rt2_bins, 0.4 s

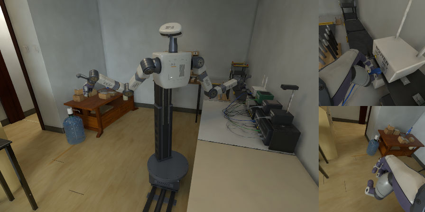R -190 -692 286, 5 -33 -94, -99 -13 0, 11, tips 17 28 106, 17 66 108, 7 43 74, -10 40 66, -21 39 59. L 155 874 195, 44 42 -79, 69 -73 0, 3, tips 17 -34 124, 17 -59 125, 6 -45 63, -10 -43 56, -22 -42 51. Base. Camera 1206 -669 719, -83 39 -39, 43 90 -1

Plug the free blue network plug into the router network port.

0 128 128 128 128 128 128 224 128 128 128 128 128 128 128 128 128 128 128 128 128 128 128 131 131 128 128 128 128 255 128 128 128 128 128 128 128 128 128 128 128 128 128 128 128 128 128 128
